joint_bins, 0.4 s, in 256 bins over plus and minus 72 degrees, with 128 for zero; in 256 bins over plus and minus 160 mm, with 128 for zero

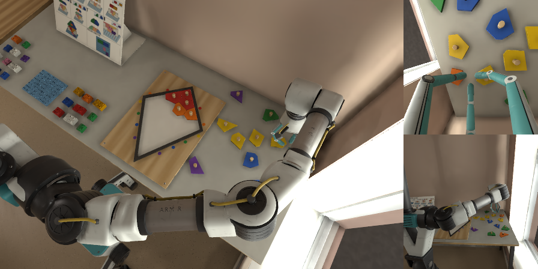R joints 121 56 -121 63 -84 83 133, 663 -510 69, 0 -19 -98, 62 77 -15, 22, tips 0 -17 199, 15 9 199, -15 8 200. Torso joints 202. Base. Camera 207 -473 941, 31 25 -92, 60 -80 -1

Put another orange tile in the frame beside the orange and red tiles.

121 126 129 114 128 124 124 32 128 128 128 128 128 128 128 128 128 128 128 128 128
